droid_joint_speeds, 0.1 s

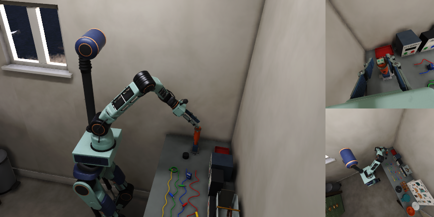R joints -1 39 52 114 -106 60 -58, 578 280 241, 79 -6 -61, -7 -100 0, 45. Torso joints 383. Base. Camera 473 -1111 1186, -8 85 -52, 99 12 4

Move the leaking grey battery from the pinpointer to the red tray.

[-0.02, 0.10, -0.08, -0.04, -0.10, -0.02, 0.04, 0.67, 0.000, 0.000, 0.000, 0.00]
